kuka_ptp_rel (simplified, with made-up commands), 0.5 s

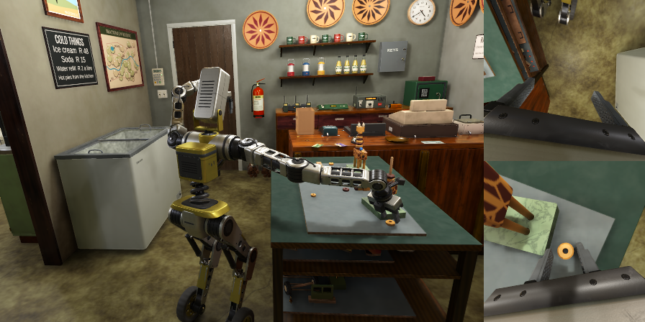R joints 105 115 -95 34 -76 72 -56, 70 -836 46, 44 -23 -87, -47 -88 0, 45. L joints 148 23 -129 68 140 -104 32, 448 191 368, 0 0 -100, 0 100 0, 110. Torso joints 348. Base. Camera -1117 -907 635, 81 50 -30, 52 -86 -5

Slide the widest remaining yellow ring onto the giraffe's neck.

R: PTP_REL {A1 3.36, A2 -0.29, A3 -4.36, A4 -1.48, A5 0.86, A6 -1.51, A7 -1.52}
